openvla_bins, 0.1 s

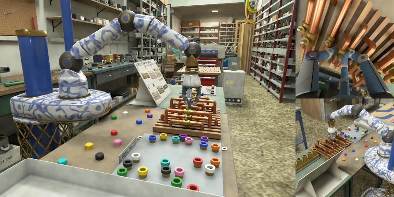R 200 32 972, 0 97 23, 30 -22 93, 11, tips 0 -30 146, 5 2 145, -5 2 145. Base. Camera 338, -1 -97 -24

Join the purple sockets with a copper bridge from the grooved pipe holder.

128 124 127 128 128 128 35 128 128 128 128 128 128 128 128 128 128 128 128
